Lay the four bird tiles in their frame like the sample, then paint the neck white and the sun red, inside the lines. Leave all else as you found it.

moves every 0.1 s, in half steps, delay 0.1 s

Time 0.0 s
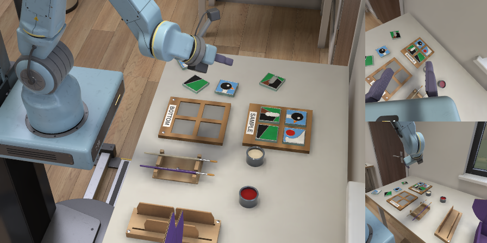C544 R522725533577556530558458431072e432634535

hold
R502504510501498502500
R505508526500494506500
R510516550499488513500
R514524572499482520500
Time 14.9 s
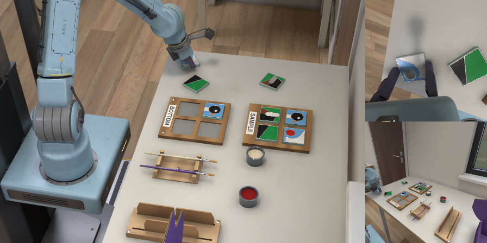C544 R499795617534593514536501407057e420695599

R500462496
R503452469500506500500
R507456440498512501500
R511472415500518500500
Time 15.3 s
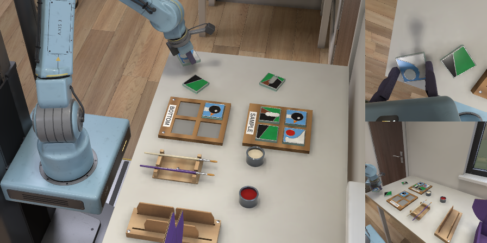C544 R500787612535593513533501406057e416693596

R514492401500522500500
R516500394500524500500
R513500393498524501500e522484462
R513498393498522501500e524486461
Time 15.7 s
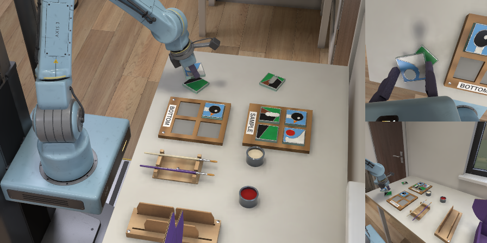C544 R502785591536593507517501402057e418689588

R515498392500522500500e524488467
R514500394500524500500e527492471
R514500394500524500500e529494470
R513498393499522498500e532494471
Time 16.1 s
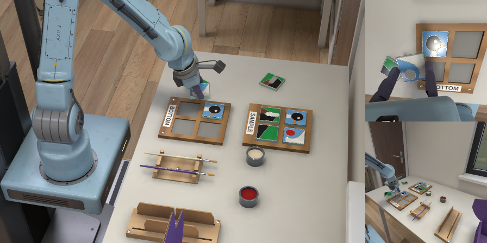C544 R506785567537593500500501400057e424687580

R513500393499522498500e536496471
R512506401498522501500e541500474
R511512415498518501500e542504476
R507520444500512500500e536506482
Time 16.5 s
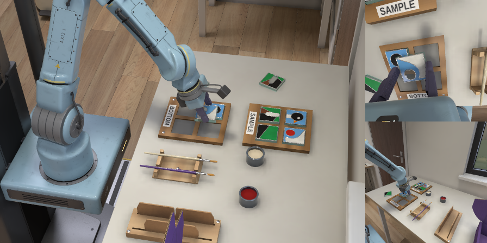C544 R509786545536593494484500401057e431686574

R504524475
R500516496
R500506500
R500500500
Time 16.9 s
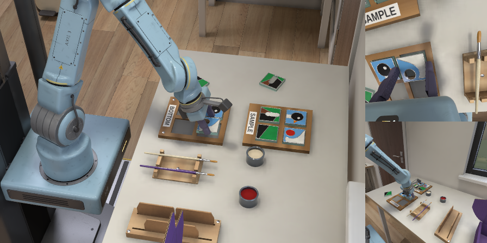C544 R509790539536593493480500402057e437687571

hold
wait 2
R502504499
R502508499
R502508499
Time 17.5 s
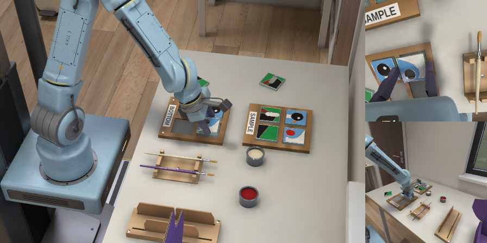C544 R509790539536593493480500402057e438687571

R500506500
R500508500
R500508500
R500506500
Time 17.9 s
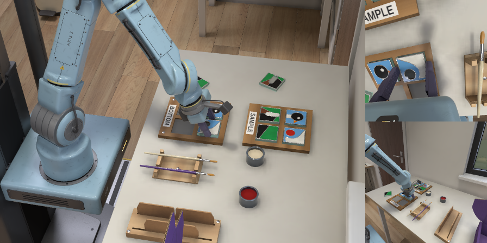C544 R510792539536593493480500402057e440687570

R500504500
R500504500
hold
hold
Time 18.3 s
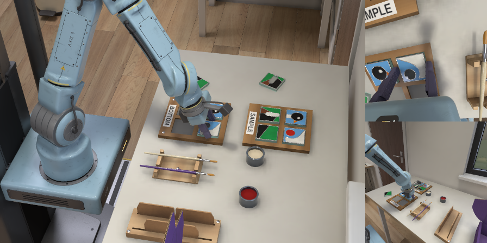C544 R510793539536593493480500402057e440687570

R500500500499500498510
R500500500499500498504
R500500500500500500500
hold
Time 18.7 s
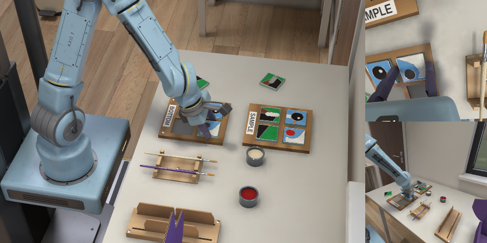C544 R510793539537593493480501402061e440687569

hold
hold
hold
R499482498
R503464501500498500500
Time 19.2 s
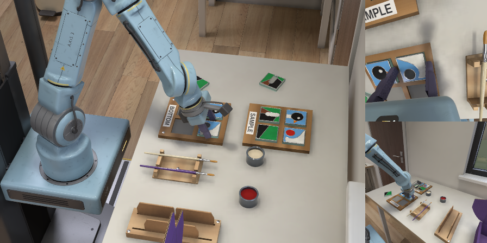C544 R510793539537593493480500402061e440687569

R523460521500486500500
R548468544500472500500
R565482561500462500500
R575494570500456500503
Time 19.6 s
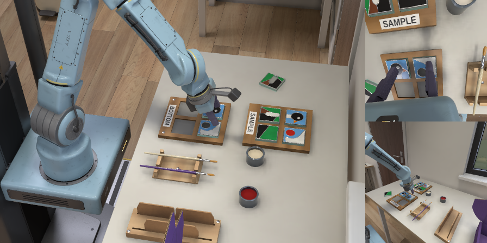C544 R517785545538593498494501400061e437687571

R579502575500454500500
R577502576500454500500
R577502576500454500500
R577504574500454500500
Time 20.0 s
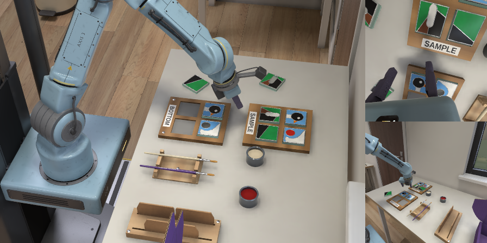C544 R533785562535593511528500404064e448692574

R577502576500454500500
R577502574502454499500
R577502574502454499503
R577504574500454500500
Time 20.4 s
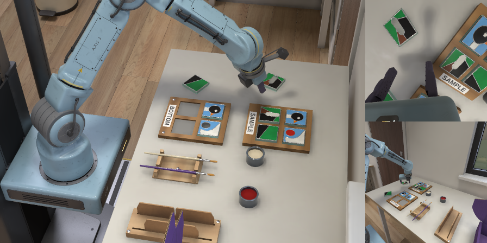C544 R550785578529593522559501420064e461700577

R571510570499458498500
R560516559501464497500
R539522537502476499500
R517526517500490500500
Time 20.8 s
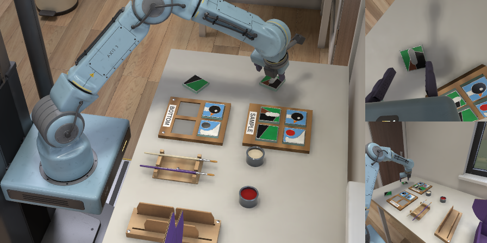C544 R564788592522593530580500440067e475711578

R504516505
hold
R499500498
hold
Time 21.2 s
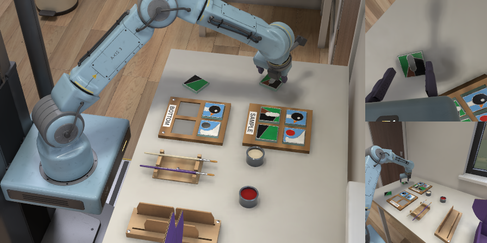C544 R565791593521593530582500442067e478715578

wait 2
R501508502502498499500
R500514504
R499516503
R499514503
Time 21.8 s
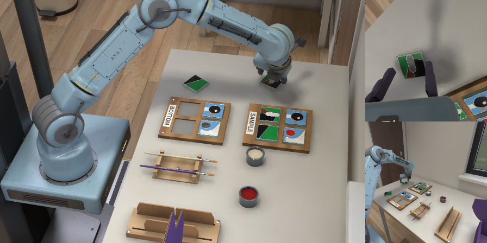C544 R565793593521593531582500443067e478715578

R500512500
R500508500
R500504500
hold
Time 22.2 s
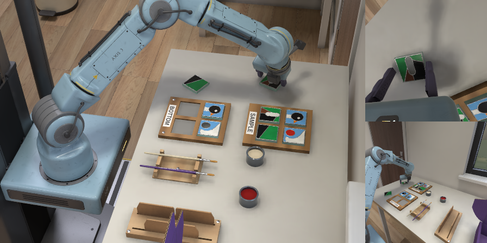C544 R565795594521593531582500443067e479716578

R500500500500500500484
hold
hold
hold
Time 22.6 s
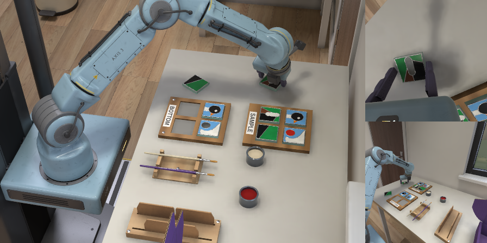C544 R565795594521593531582500443059e479716578

hold
hold
R500500500500500500492
hold
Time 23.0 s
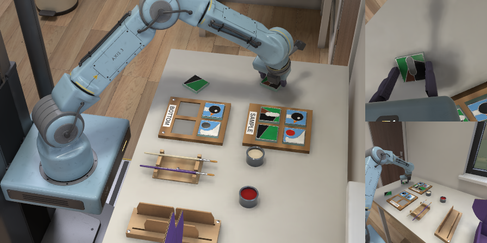C544 R565795594521593531582500443057e479716578

hold
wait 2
R500480500
R495462498500502500500
R474452486500512500500
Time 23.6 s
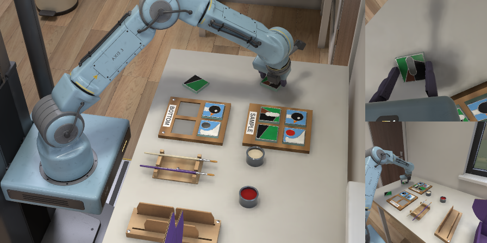C544 R565794594521593531582500443057e479716578

R448456475500526500500
R423470465500536500500
R410488459500542500500
R403498453498548501500
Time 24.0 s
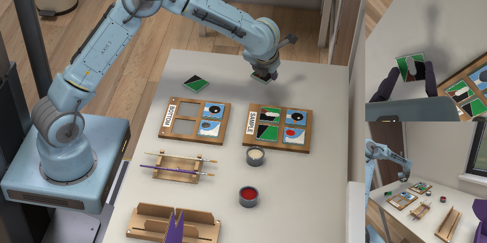C544 R555785589527592527571500430057e467705578

R401498454498548501500
R404500455501546502500
R404498455501546502500
R403500453498546501500
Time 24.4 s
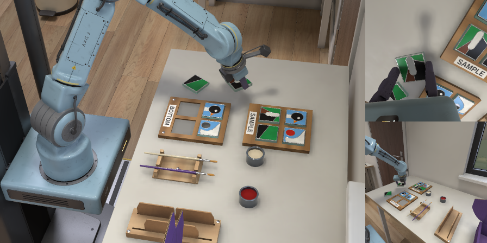C544 R534785579534592516542500409057e448693578

R407500456498546501500
R414500458501542502500
R422498463501538502500
R425502466498536501500
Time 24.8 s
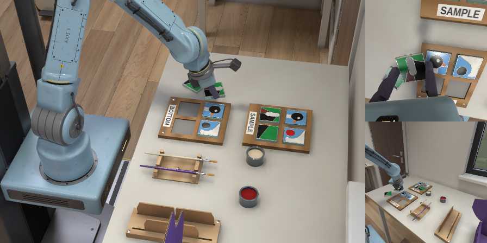C544 R514785569537593504510501401057e431687576

R423506465498536501500
R432514468498532501500
R459522481498520501500e484508532
R485524493498508501500e505510530
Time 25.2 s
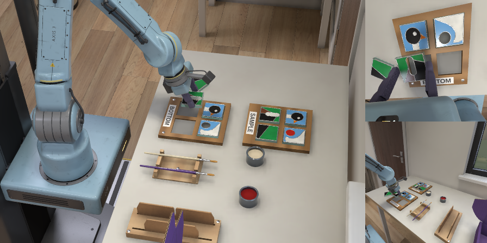C544 R497786561537593494484501401057e419685578

R497514499500502500500
hold
hold
hold
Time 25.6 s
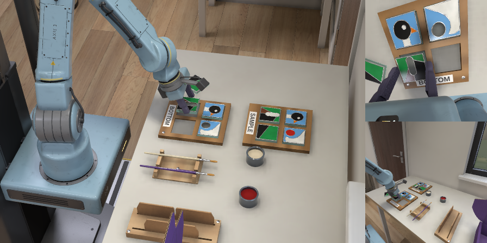C544 R495790560536593493480500402057e420686581

hold
R500504500
R500508500499502498500e505504507
R500508500e506506511
R500506500e505506509
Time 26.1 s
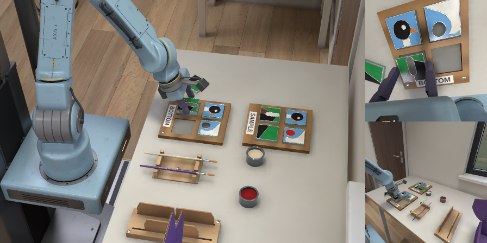C544 R495790560537593492480500402057e420687582

R501508497e508502504
R500508500e508500499
R500506500e507500495
R500506500e505500496
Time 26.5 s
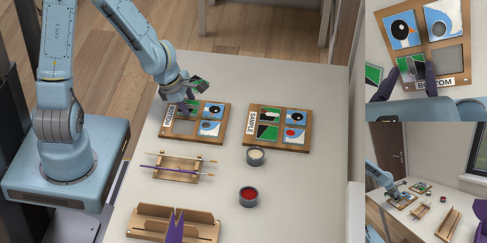C544 R496792560537593492479500402057e422687583

Re504500499
hold
hold
hold
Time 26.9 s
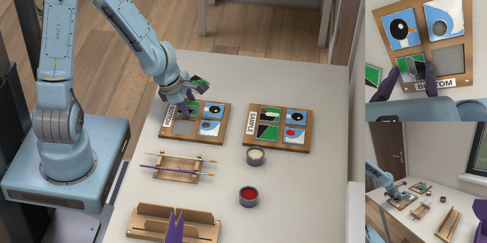C544 R496793560537593492479500402057e423687583

R500500500500500500510
R500500500500500500504
hold
hold
hold
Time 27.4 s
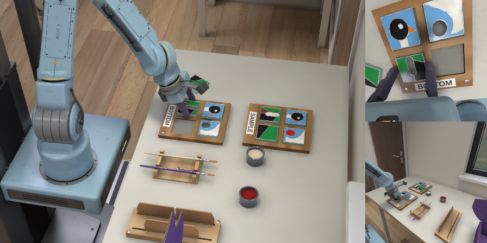C544 R496793560537593492479500402061e423687583

hold
R499482498
R500464500500496500500
R507460519499482498500
R518466536500466496503
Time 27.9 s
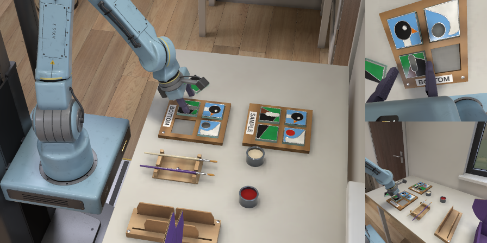C544 R496788561538592493482500402061e419687583

R523482549500454494500
R525496557501446491500
R524502559501444491500e529486440
R523500555504448492500e530494461
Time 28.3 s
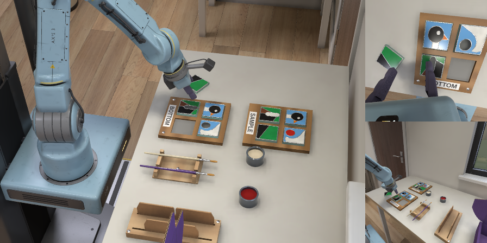C544 R500785572542590508518500402064e419683573

R521502556504450492500e532498471
R520502552504452494500
R520504552504452494503
R520510552506452493500
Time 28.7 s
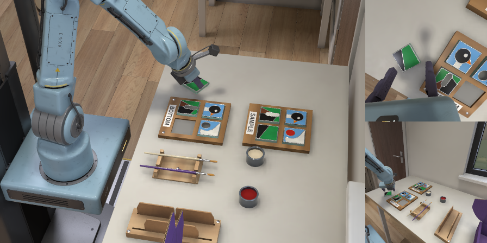C544 R505785584540588525553500415064e426683567

R515518546505458496500
R509524529503474497500
R504524511501488497500
R501514502
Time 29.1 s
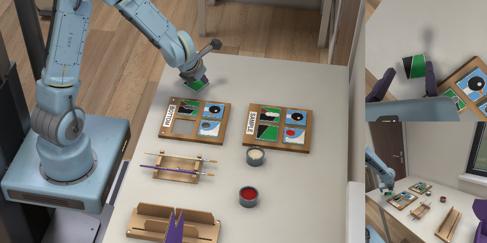C544 R508790592535586537572500431067e434685569

hold
hold
hold
hold
R500506500
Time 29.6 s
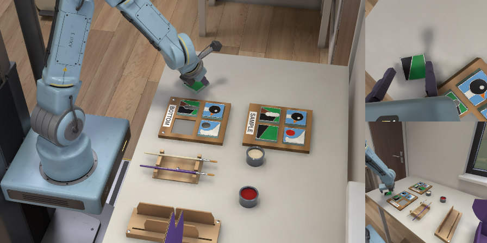C544 R508791592535586537573500432067e436686570

R499512498
R499514498
R500512500
R500512500
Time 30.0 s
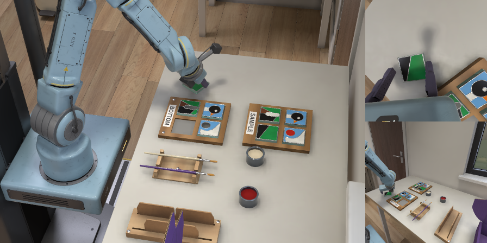C544 R508793592535586537573500432067e437687571

R500508500
R500504500
hold
hold
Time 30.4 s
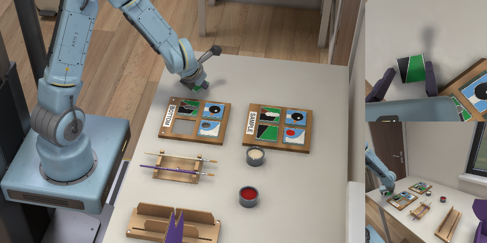C544 R508795592535586537573500432067e438687572

R500500500500500500484
hold
hold
hold
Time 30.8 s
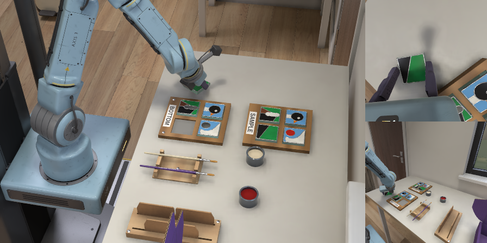C544 R508795592535586537573500432057e438687572

hold
R500500500500500500492
hold
hold
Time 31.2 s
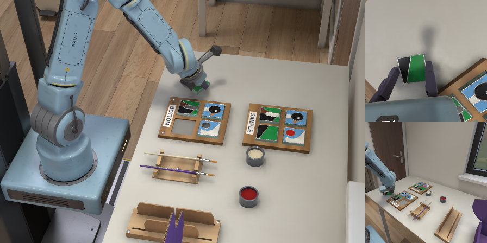C544 R508795592535586537573500432057e438687572

R499480498
R498460494500498500500
R493452469500488500500
R489458442500478500500
